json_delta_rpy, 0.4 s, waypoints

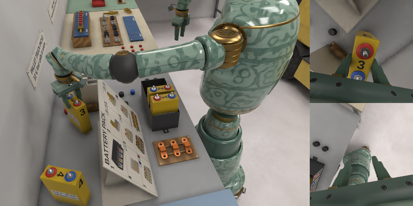R 364 -216 214, 1 0 -100, -17 -98 0, 51. L 581 434 150, 0 0 -100, 30 96 0, 45. Base. Camera -17 896 772, 32 -66 -68, -90 -44 1

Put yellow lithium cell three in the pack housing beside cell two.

{"right": {"position": {"x": 0.1, "y": 0.0, "z": -0.1}}, "left": {"position": {"x": -0.4, "y": 0.0, "z": 22.3}, "rotation": {"roll": 0.0, "pitch": -0.1, "yaw": 0.0}, "grip": 0.32}, "base": {"forward": 0.0, "left": 0.1, "turn_left": 0.0}}
